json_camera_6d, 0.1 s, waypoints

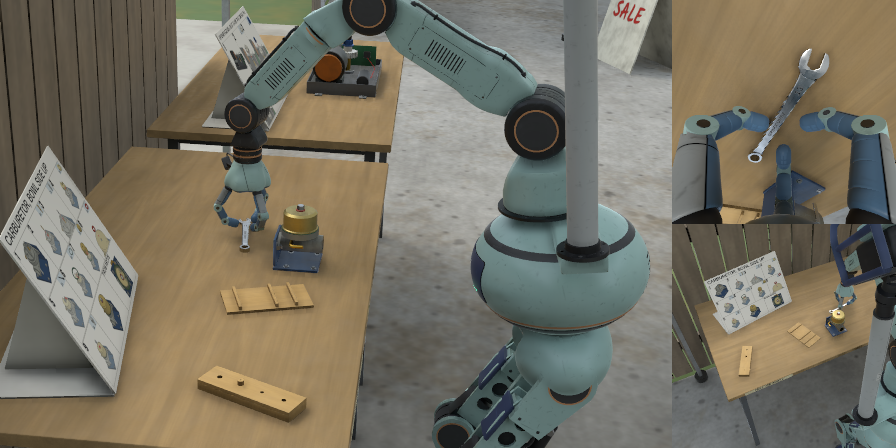R -186 5 2134, -3 92 39, 100 0 8, 38, tips 0 -27 133, 23 14 133, -24 13 132. Base. Camera 852, 4 -92 -38
{"arm": {"position": [-0.186, 0.005, 2.134], "rotation": [-0.073, -0.388, 0.919, 0.997, -0.003, 0.077], "gripper": 0.038, "thumb": [0.000, -0.027, 0.133], "index": [0.023, 0.014, 0.133], "middle": [-0.024, 0.013, 0.132]}, "base": [0.000, 0.000, 0.000]}

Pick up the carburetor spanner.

{"arm": {"position": [-0.185, 0.022, 2.139], "rotation": [-0.080, -0.388, 0.918, 0.996, -0.005, 0.085], "gripper": 0.037, "thumb": [0.000, -0.027, 0.132], "index": [0.023, 0.014, 0.132], "middle": [-0.024, 0.013, 0.132]}, "base": [0.000, 0.000, 0.001]}
